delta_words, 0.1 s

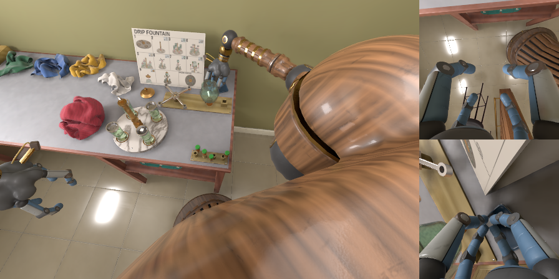R 24 725 752, -28 94 -21, 94 31 16, 11, tips 0 -16 178, 16 0 178, 0 15 178, -15 0 178. L -534 559 91, 0 100 0, 83 0 55, 90, tips 0 55 179, 55 0 179, 0 -55 179, -55 0 179. Base. Camera 1608, 0 89 47, 100 0 0

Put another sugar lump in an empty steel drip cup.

R left 12 up 32 away 4 tipright 1 close 11t500505498i492501495m500492496r507500496 L right 0 close 1t500500500i500500501m500500501r500500501 B500500500
